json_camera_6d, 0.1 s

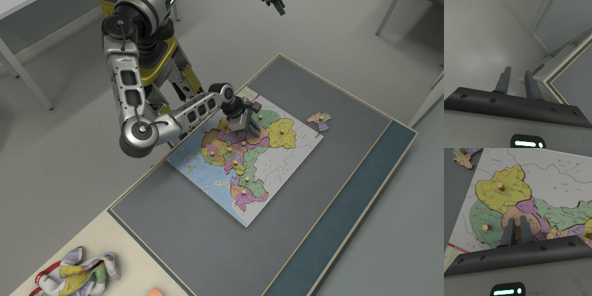R 117 -55 1048, 57 51 64, -20 85 -50, 12. L 240 -560 1240, 58 44 69, -6 86 -50, 30. Base. Camera 917, -1 -50 -86
{"right": {"position": [0.117, -0.055, 1.048], "rotation": [0.795, -0.159, -0.586, -0.197, 0.845, -0.496], "gripper": 0.012}, "left": {"position": [0.240, -0.560, 1.240], "rotation": [0.813, -0.253, -0.524, -0.056, 0.862, -0.503], "gripper": 0.030}, "base": [0.000, 0.000, 0.000]}

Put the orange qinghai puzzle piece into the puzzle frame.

{"right": {"position": [0.117, -0.054, 1.048], "rotation": [0.795, -0.159, -0.586, -0.197, 0.845, -0.497], "gripper": 0.030}, "left": {"position": [0.240, -0.560, 1.240], "rotation": [0.813, -0.253, -0.524, -0.056, 0.862, -0.503], "gripper": 0.030}, "base": [0.000, 0.000, 0.000]}
